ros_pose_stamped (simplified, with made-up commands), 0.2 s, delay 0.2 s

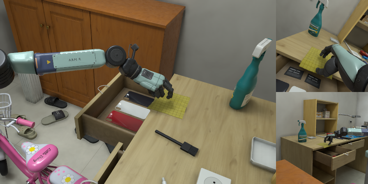R 681 -310 160, 27 -31 -91, -1 -95 32, 47, tips 15 16 124, 24 77 125, 6 78 125, -10 40 66, -22 39 59. Camera -26 -498 720, 73 30 -61, 42 -91 6
pose: {position: {x: 0.6806, y: -0.3103, z: 0.1598}, orientation: {x: 0.978, y: 0.018, z: 0.134, w: 0.161}}
gripper: {position: 0.0468}
thumb: {thumb_x: 0.0146, thumb_y: 0.0156, thumb_z: 0.1244}
index: {index_x: 0.0236, index_y: 0.0774, index_z: 0.1253}
middle: {middle_x: 0.0064, middle_y: 0.0775, middle_z: 0.1254}
ring: {ring_x: -0.0097, ring_y: 0.0402, ring_z: 0.0659}
little: {little_x: -0.0217, little_y: 0.0392, little_z: 0.0594}

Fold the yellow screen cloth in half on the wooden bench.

pose: {position: {x: 0.6814, y: -0.2845, z: 0.1441}, orientation: {x: 0.938, y: 0.036, z: 0.108, w: 0.328}}
gripper: {position: 0.0465}
thumb: {thumb_x: 0.0149, thumb_y: 0.0159, thumb_z: 0.1244}
index: {index_x: 0.0243, index_y: 0.0770, index_z: 0.1250}
middle: {middle_x: 0.0063, middle_y: 0.0780, middle_z: 0.1254}
ring: {ring_x: -0.0098, ring_y: 0.0403, ring_z: 0.0658}
little: {little_x: -0.0212, little_y: 0.0392, little_z: 0.0588}
